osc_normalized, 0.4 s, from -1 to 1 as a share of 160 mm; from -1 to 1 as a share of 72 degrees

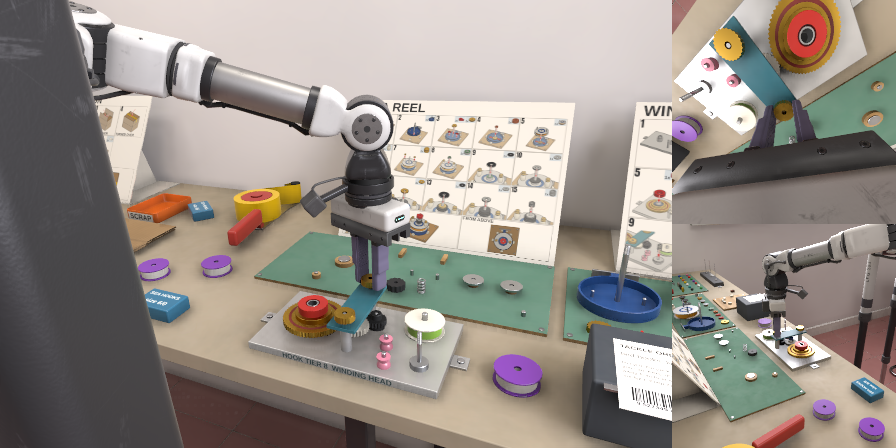R 653 -151 69, 0 0 -100, 57 82 0, 24. Base. Camera 44 -266 411, 89 24 -38, 24 -97 -5

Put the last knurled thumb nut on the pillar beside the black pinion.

[0.005, 0.002, -0.001, -0.004, -0.001, -0.329, 0.28, 0.000, 0.000, 0.000]
